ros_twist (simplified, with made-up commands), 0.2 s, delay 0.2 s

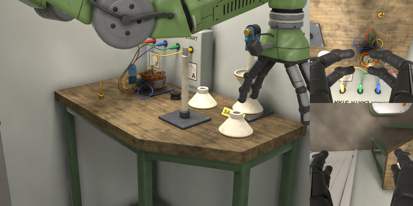R 404 -335 175, 0 0 -100, 0 100 0, 126, tips 18 -74 147, 18 74 147, -18 74 147, -18 -74 147. L 495 282 199, 0 0 -100, -1 100 0, 24, tips 18 20 131, 18 -20 130, -18 -20 131, -18 20 130. Base. Camera -228 -788 451, 56 76 -34, 80 -60 -1

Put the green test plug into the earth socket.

finished: true
